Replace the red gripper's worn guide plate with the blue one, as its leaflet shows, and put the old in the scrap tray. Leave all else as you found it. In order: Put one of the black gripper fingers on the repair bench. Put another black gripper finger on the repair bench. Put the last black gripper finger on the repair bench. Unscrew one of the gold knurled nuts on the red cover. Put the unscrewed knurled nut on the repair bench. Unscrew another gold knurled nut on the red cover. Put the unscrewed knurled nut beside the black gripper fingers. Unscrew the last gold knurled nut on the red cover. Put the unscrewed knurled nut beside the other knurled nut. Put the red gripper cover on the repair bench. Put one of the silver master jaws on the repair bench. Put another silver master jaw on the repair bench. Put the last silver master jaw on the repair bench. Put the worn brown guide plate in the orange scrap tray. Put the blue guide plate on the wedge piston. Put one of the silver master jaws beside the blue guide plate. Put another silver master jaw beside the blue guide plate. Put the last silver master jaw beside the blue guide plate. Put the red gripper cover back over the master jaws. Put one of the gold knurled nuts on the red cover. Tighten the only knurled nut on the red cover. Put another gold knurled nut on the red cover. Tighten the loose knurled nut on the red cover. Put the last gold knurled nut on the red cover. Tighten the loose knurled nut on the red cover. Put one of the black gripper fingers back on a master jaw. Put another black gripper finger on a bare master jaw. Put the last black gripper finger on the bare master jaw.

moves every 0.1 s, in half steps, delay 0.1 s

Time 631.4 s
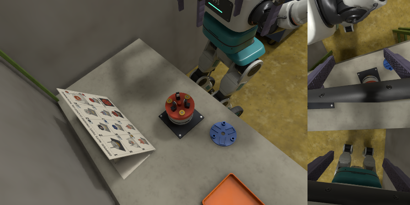C559 R521638434500600500452500588128e485605490 L572629400500600500548500412128e638587375

hold
R500494500 L500494500
R500480500e500482500 L500480500e500482500
R500466500e500464500 L500466500e500464500
R500460500e498458501 L500462500e500458500
R500466500e498464501 L500466500e501464498
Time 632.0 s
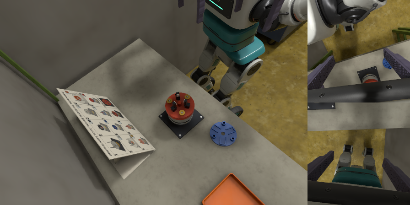C559 R521633433500600500452500588128e485600490 L572624400500600500548500413128e638583376

R500480500e498478501 L500478500e499476498
hold
hold
hold
hold
L500500500 B501500501
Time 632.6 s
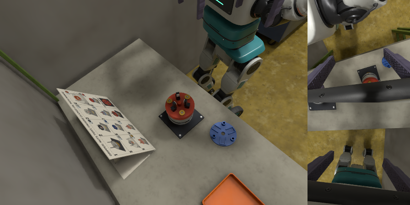C559 R521629434500600500452500588128e484595490 L572619400500600500548500412128e638578375

B508500505
B521500514
B535501524
R495502495 B547501533
B555502537
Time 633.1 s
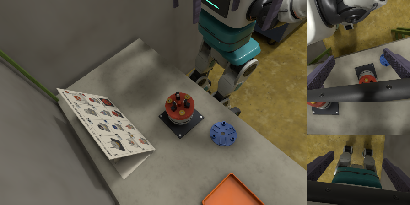C559 R515629427500600500448500585128e477595482 L568619396499600500552500415128e635578373

B557502539
B555502538
B549502534
B539501527
B526501519
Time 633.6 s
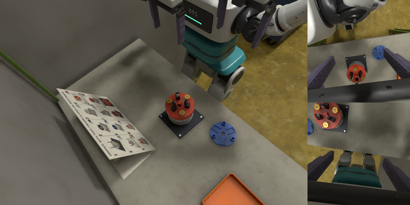C559 R496629398500600500436500576128e452595450 L553619375500600500564500424128e624578365

B512500509
hold
hold
hold
hold
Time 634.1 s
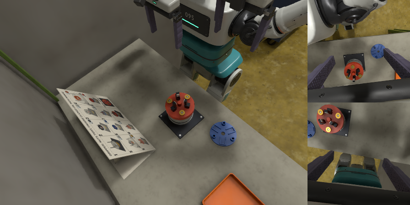C559 R494629395500600500434500575128e447595441 L552619373500600500566500425128e621578363

hold
hold
hold
R487500489500504500500e500492508 L500500500500500500460
R469500477500510500500e501480518 L500500500500500500460
R447500467500518500500e501472527 L500500500500500500460
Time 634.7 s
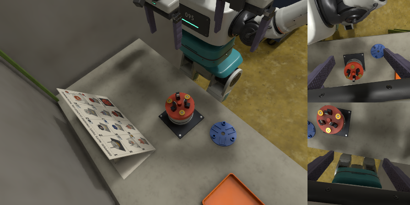C559 R494629394500600500434500575128e447595442 L551619373500600500566500425128e621578363

R429500459500522500500e505466528
R416500456500526500500e509464527 L500500500500500500460
R410500460498528501500e513466524 L500500500500500500460
R407500469498530501500e512474520 L500500500500500500460
R403498478498532501500e503490510 L500500500500500500464
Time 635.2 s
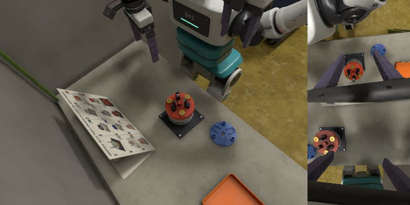C559 R473629383500600501452500588128e448586449 L551619373500600500566500425063e621578363

R402498489499532502500e493504506
R402500499499532502500e487510506
R403500510499532502500e482510511
R404500520501530502500e481510515
R407502531500530500500e479510520
